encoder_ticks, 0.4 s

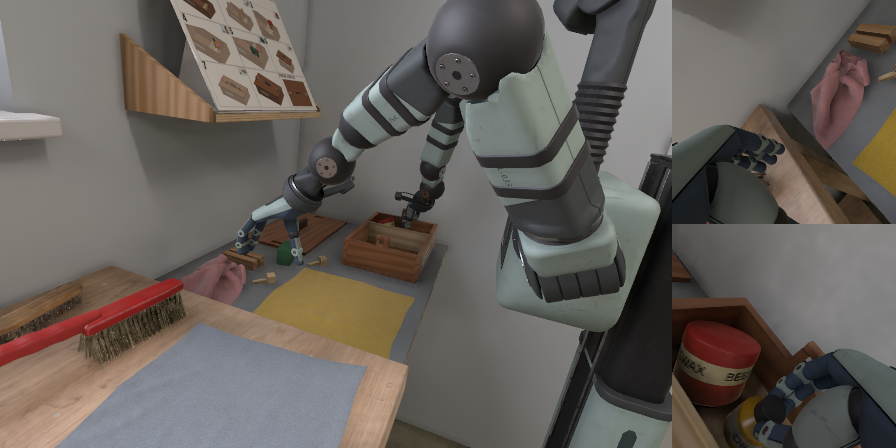R joints 139 7 -27 130 17 24 58, 394 -467 868, 19 -5 -98, 27 -96 10, 16, tips 13 25 104, 18 55 105, 5 52 104, -8 37 47. L joints 152 34 35 121 45 1 -13, 496 202 986, 0 0 -100, -100 0 0, 81, tips 13 10 103, 18 -89 104, 3 -89 105, -11 -90 102. Torso joints 664. Base. Camera 188 735 1259, 33 -89 -32, -92 -38 10
3630,2132,1744,3525,2240,2316,2707,16,13,25,104,18,55,105,5,52,104,-8,37,47,3777,2432,2445,3429,2564,2060,1899,81,13,10,103,18,-89,104,3,-89,105,-11,-90,102,664,0,0,2048

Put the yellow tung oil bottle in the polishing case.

3629,2131,1746,3524,2241,2316,2709,19,13,23,104,18,57,105,5,53,104,-8,37,47,3777,2432,2445,3428,2564,2060,1899,81,13,10,103,18,-89,104,3,-89,105,-11,-90,102,664,0,0,2048
